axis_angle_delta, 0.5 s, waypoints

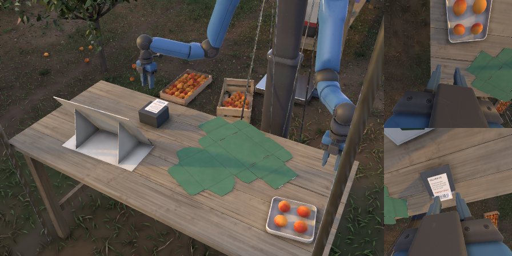R 361 -542 203, 5 -2 -100, -8 -100 1, 37. L 510 403 209, 3 -1 -100, -8 -100 1, 33. Base. Camera 1562 484 1120, -67 -43 -61, -52 85 -3

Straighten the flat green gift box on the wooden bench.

right position: -0.8 12.5 -2.6; rotation: 0.03 -0.46 -0.89 6.8; gripper: 0.0
left position: -2.2 -9.4 -2.6; rotation: -0.20 -0.40 -0.90 7.1; gripper: 0.0
base: 0.0 0.0 0.0
